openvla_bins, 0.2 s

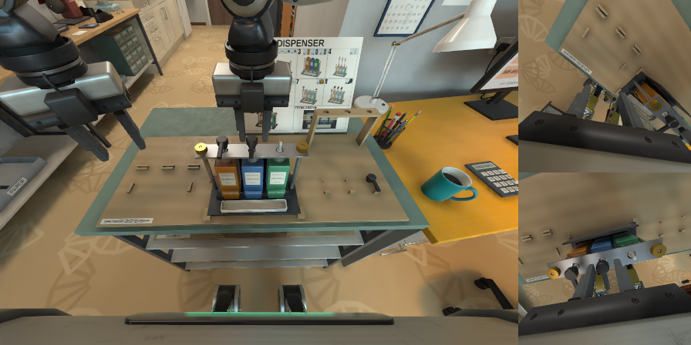R -11 -76 343, -1 61 79, 100 -1 1, 34. L -245 -45 306, 0 61 79, 87 -38 30, 50. Base. Head 0 52. Camera 435, 0 -62 -79

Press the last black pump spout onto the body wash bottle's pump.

149 112 123 128 129 127 92 128 128 128 128 128 128 115 128 128 128 128 128
